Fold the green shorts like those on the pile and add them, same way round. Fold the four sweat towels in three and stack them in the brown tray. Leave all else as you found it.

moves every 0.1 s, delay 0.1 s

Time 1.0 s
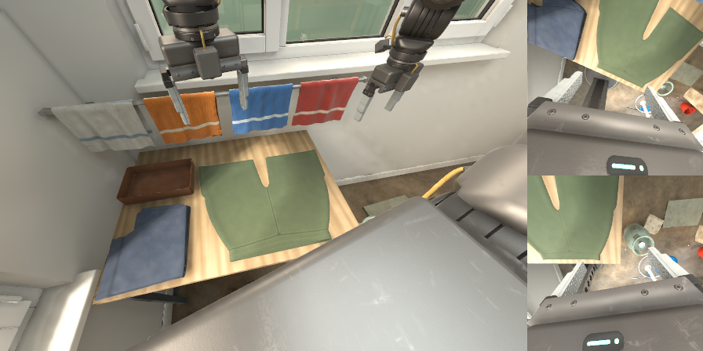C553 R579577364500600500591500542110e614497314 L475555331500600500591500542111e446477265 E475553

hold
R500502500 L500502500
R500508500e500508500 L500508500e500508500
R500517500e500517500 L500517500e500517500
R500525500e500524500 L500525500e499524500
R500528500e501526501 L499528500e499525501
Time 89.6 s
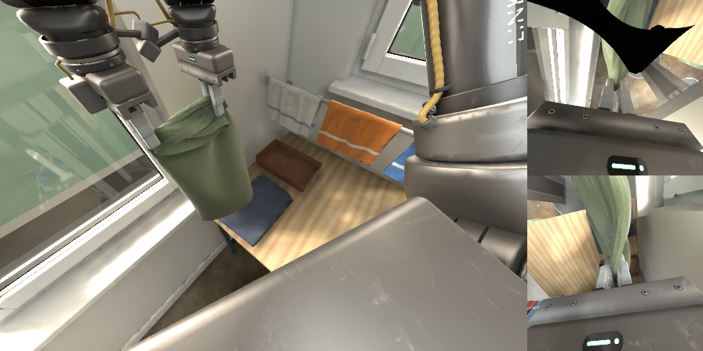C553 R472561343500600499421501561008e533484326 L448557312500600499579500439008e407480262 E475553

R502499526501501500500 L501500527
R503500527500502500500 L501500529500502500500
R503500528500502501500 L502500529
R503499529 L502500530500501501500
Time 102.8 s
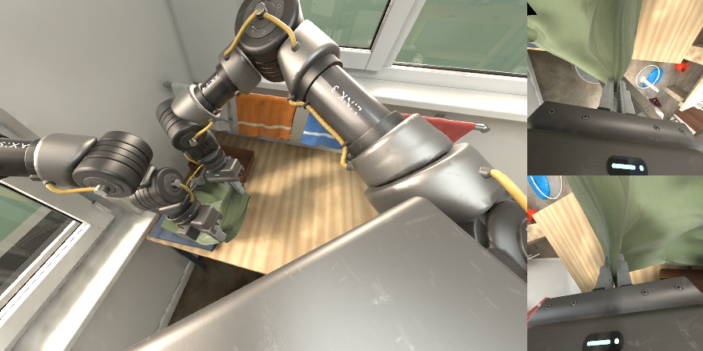C553 R479627328539591488412541525008e502525337 L469623290538592488588460474008e385538287 E475553

R486500499500497500500 L491499498500497500500 B498500487
R488499499500497500500 L492500498500497500500 B498500489
R488499498500497500500 L492500497500497500500 B498500491
R490500498500497500500 L493500497 B498500492
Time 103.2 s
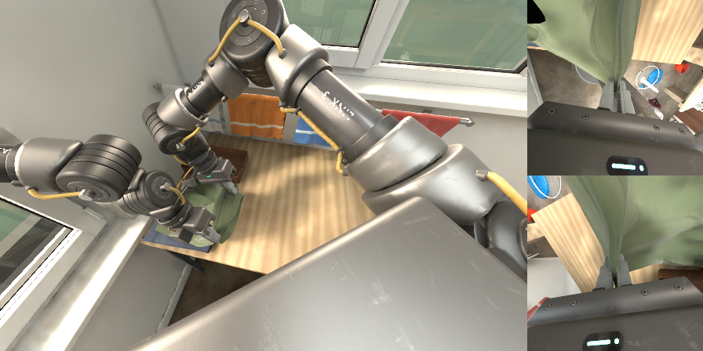C553 R473627328539591490411540522008e497526334 L466623289539592490589460478008e381538285 E475553

R492500498500497500500 L495499497499498500500 B499500494
R494500498 L496499498
R495500499500499500500 L497500499500498500500 B500500498
R496500499500499500500 L497500498
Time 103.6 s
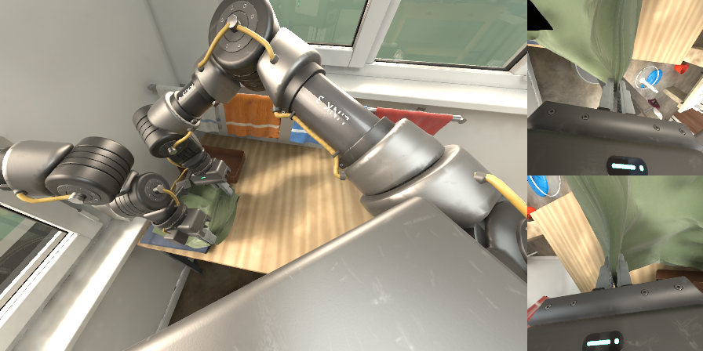C553 R470627327540591492411540519008e494526331 L463623288539592491590460481008e379538283 E475553

R497499499 L498500498500499499500
R498499499 L499499498
hold
hold
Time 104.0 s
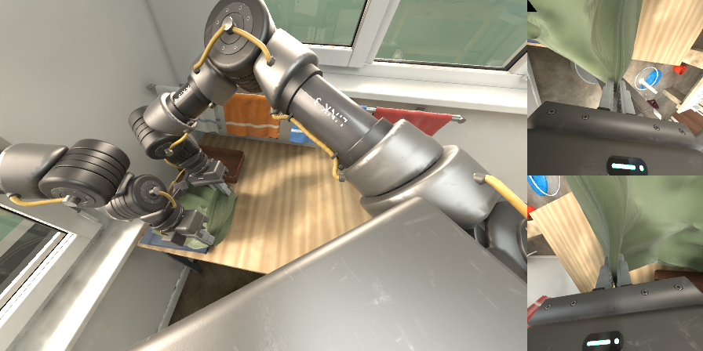C553 R468627327540591492410540518008e493526330 L462623288540591492590459482008e378539282 E475553

R500500500 L500500500
hold
hold
hold
hold
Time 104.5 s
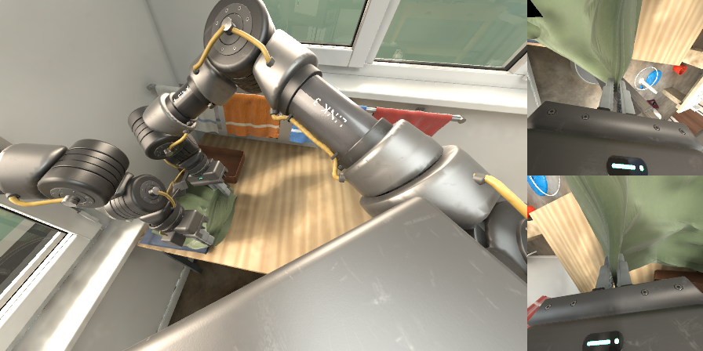C553 R468627327540591492410540518008e493527330 L462623288540591492590459482008e378539282 E475553

R505506500 L505506500
R509512500 L509513500
R513517500 L513519500
R514518501 L514520500
R514519501 L514520501
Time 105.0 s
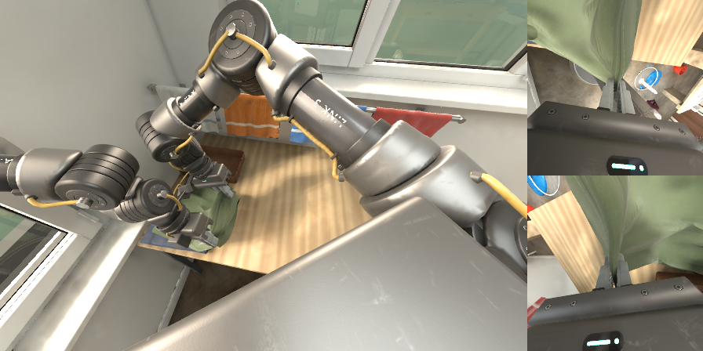C553 R471631327540592492410540518008e494529332 L465627288540591492590459482008e380542284 E475553

R513519500 L514521500
R513520500 L514522499
R513521500e509521512 L515523500
R514522500e509524512 L515524500
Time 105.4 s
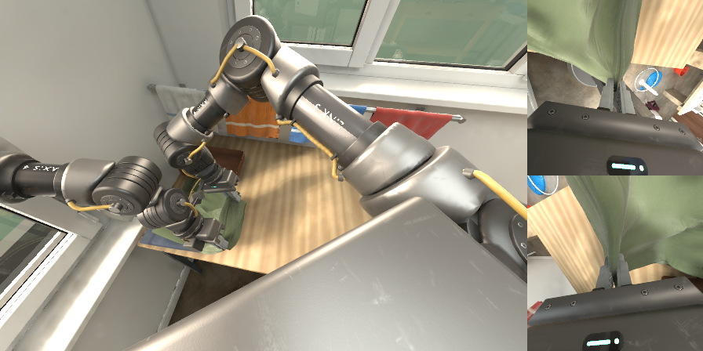C553 R476638327540592492410540518008e496534336 L470636288540591491590459482008e385551289 E475553

R514523500 L515525500
R513523501 L515525499
R512524500 L514526499501501500500e517521507
R511524500500500502500 L513526499501501502500
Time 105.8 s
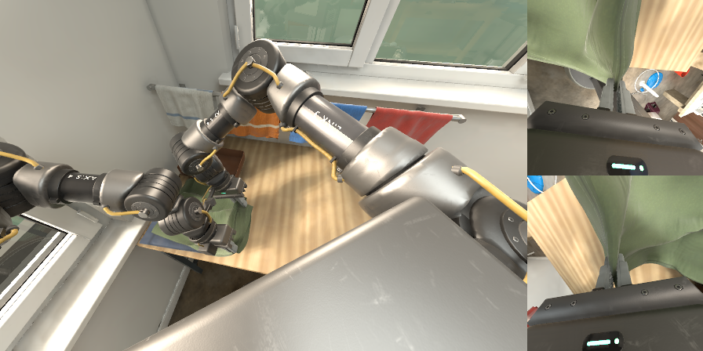C553 R481648327540591492410540518008e499543340 L476645288540591491590459482008e391560292 E475553

R511524499501500504500 L512526500501500504500
R511524500501500506500e517518512 L513526500501500506500
R510524500501501506500e519523514 L512526499501500506500
R509524500501500507500e520523513 L511526499502500506500
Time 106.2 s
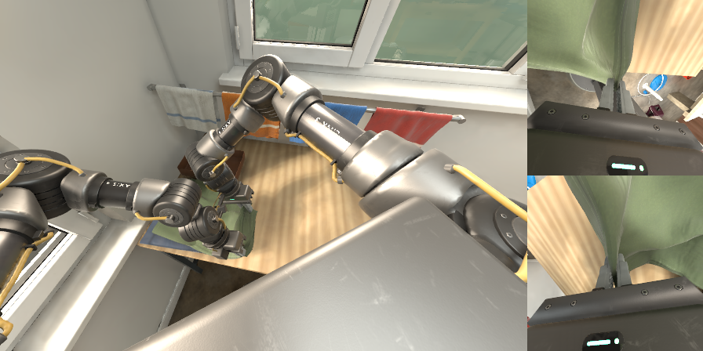C553 R485657327536593493409536518008e504550343 L481656288536593492591464481008e400567295 E475553

R508524500502500506500 L510526499502500507500
R506522500502500506500 L510524500502500507500
R506522500501500506500e518522508 L509524499501500506500
R506521500501500506500e522525509 L509523499501500505500e522519501
